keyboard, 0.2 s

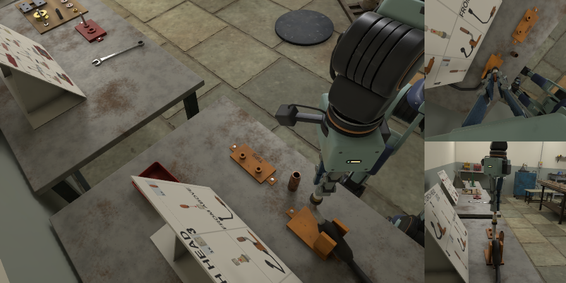R 158 484 236, 2 100 -1, 5 1 100, 10. Camera 699, -7 82 57, 100 8 0

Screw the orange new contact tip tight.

> d1 w1 i1 e24 x10
